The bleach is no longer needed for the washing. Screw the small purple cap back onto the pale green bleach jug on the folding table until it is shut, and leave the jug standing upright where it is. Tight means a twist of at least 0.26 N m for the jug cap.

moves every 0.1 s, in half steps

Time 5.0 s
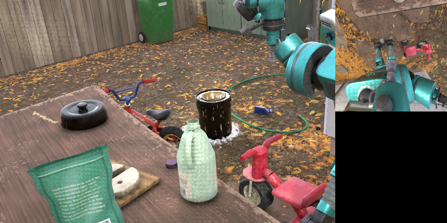C524 R570594531500600500444500583040e567563600

hold
R482506509500504500500
R454516522500512500500
R429528533498516499500
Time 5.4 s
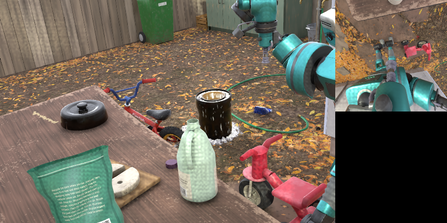C524 R563597534500600500449500586040e565566602

R419536538498520499500
R419542538500522500500
R419546538500520500500
R419550538500520500500
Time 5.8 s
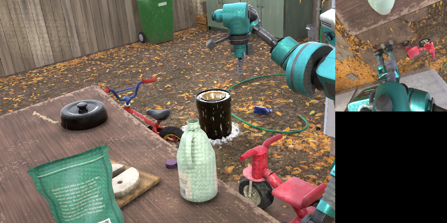C524 R545607543501600499463502593040e561576609

R420552536500522500500
R422554534500522500500
R426558536500520500500
R427562534500520500500
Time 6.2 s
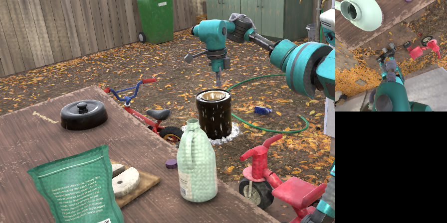C524 R528619551502600498478502598040e558586614

R429562533499522502500
R431564533499522502500
R432568531498520499500
R433568530498520499500
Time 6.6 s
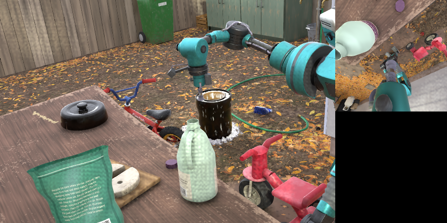C524 R512634559502600497495503600040e555593615

R434572530499522502500
R440574528499522502500
R440574528499520502500
R440576526497520501500
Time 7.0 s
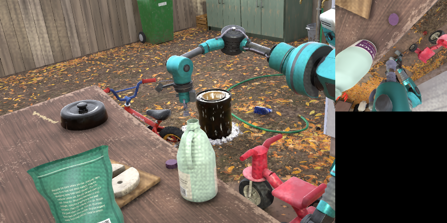C524 R498651566501600496511504599040e552597613

R445580523497522501500
R448582522499522502500
R450584521499520502500
R453586520497520501500
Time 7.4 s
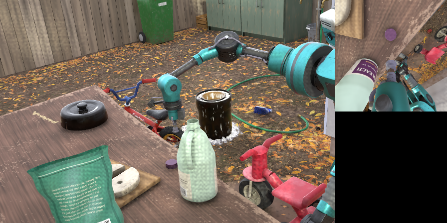C524 R487670571500600495527504596040e546601607

R456588517497522501500
R466578514497518501500
R478556507497512501500
R487534502499508502500
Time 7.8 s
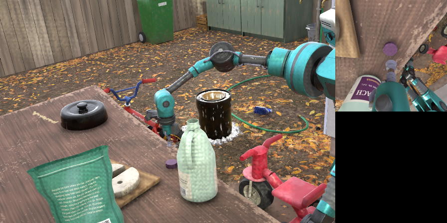C524 R481685574500600494539505592040e541609600

R494516498499504502500
R498506499
hold
hold
R501506498
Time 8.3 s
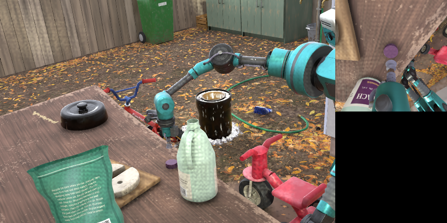C524 R480686574499600494539506592040e540610599

R502538494
R501568492498500499460
R500568494
R501552496
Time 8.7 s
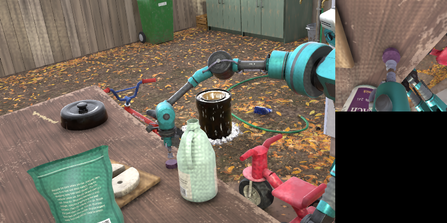C524 R480698573500600494540506592040e538616595

R501536496500500500500
R501526498
R500514500
hold
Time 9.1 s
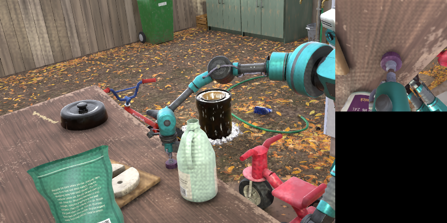C524 R481703573499600493540506592000e537620594

hold
R500482500500496500500
R500452500500490500500
R503418497500486500500
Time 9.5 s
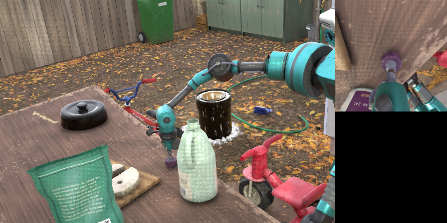C524 R480698573499600493536507593000e538616595

R504400495502484501500
R505394491502484501500e515454524
R506392487500482500500
R510392482500482500500
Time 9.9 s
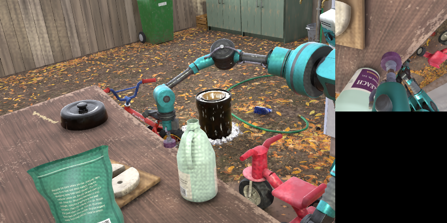C524 R482675571499600493524507597000e542605601

R512394477500482500500
R514398473500482500500
R516402467503482499500
R521404459502482501500
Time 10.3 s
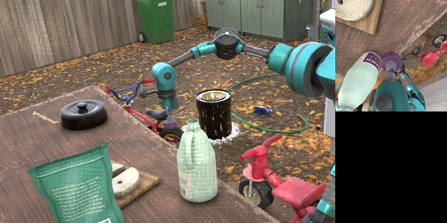C524 R484652565500600494510506599000e545596602

R525408452500482500500
R530414445500482500500
R532420437500482500500
R535428430500482500500
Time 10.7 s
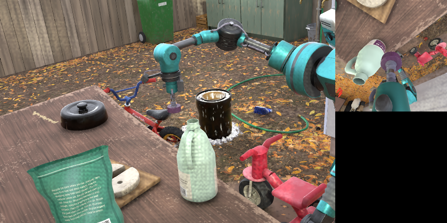C524 R491632552500600494496506600000e546586598

R539438425500482500500
R541448417499482502500
R542458415499484502500
R537474430500486500500
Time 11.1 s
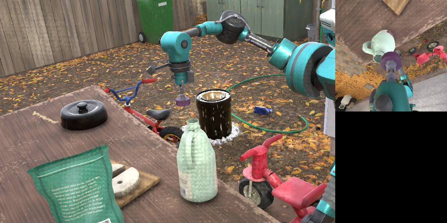C524 R500620534499600494483505598000e547578589

R527484448498490499500
R515492469
R508496482500498500500
hold
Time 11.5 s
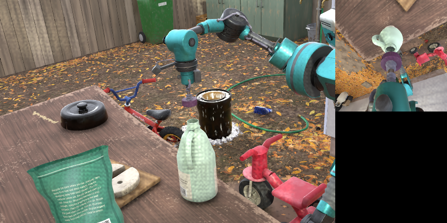C524 R504618526500600494478506597000e547576584

hold
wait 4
R500500500
hold
hold
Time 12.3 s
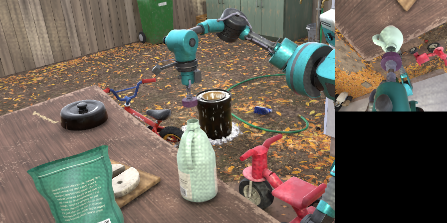C524 R504618526500600494478506597000e547576584

R505532498e491516507
R508560496
R503558497
R501544496
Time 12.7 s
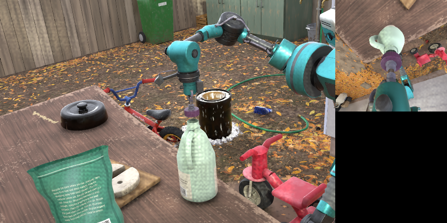C524 R505627525500600494478505597000e545580585

R501532498
R500530500
R501526498
R501520498
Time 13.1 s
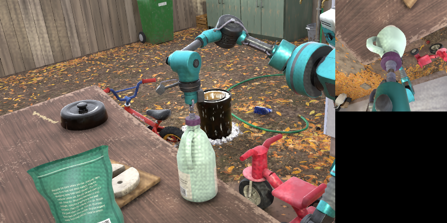C524 R505634525500600494478506597000e544582585

R500512500
hold
hold
R500508500501544498500
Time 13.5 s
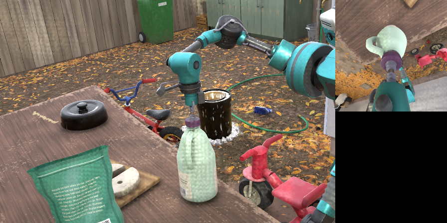C524 R505635524500600494478506597000e544582585

R501510498500590494500
R500512500500604494500
R500512500500606494500
R500514500501606492500
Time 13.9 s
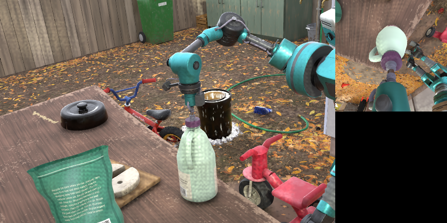C524 R505635524499600493539506592000e545579584

R502516501501606492500
R502516501503606492500e502496494
R502518501503606492500e499502497
R502518501501606492500e496504499
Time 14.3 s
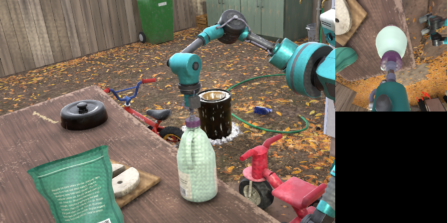C524 R504636524499600493597502525000e546577583

R504518501501608492500e496504499
R504520499503606492500e496506499
R503520499503606492500e497504497
R503520499501608492500e496506499
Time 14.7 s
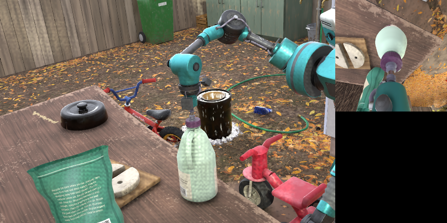C524 R504636524499600493585497448000e546577583

R503520499501606492500e498504499
R504522499501606492500e496506499
R504522499501606492500e497504497
R503522499501606490500e495506496
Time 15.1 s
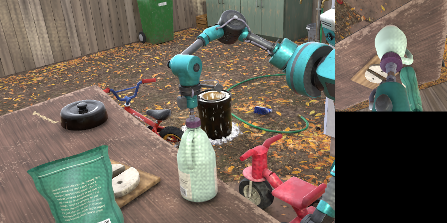C524 R505637524499600493521494402000e546577583

R503522499501606490500e495506496
R503520499501606492500e497504497
R503520497501606492500e497504497
R503520497501608492500e497504497
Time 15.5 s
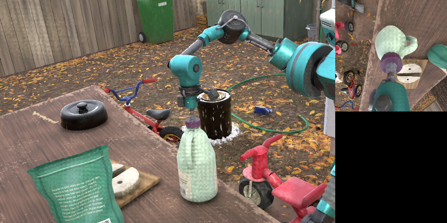C524 R505637525499600493444494418000e546577583

R503518497501608492500e498502495
R501518496501606492500e495506496
R501518496501598492500e495506496
R498518499502562494500e496504494
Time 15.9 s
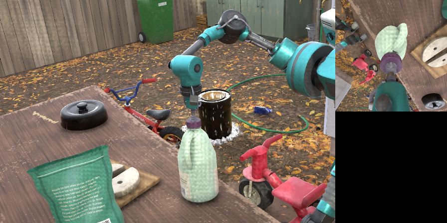C524 R505637524499600493404497473000e546577583

R498518499503524497500
hold
R498518499501504498500
R498518499501504498530
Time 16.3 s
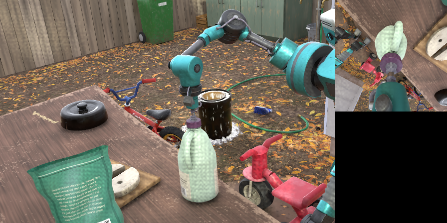C524 R505637524499600493400499491000e546577583

R498514499
R500510500
R500504500
R500496500
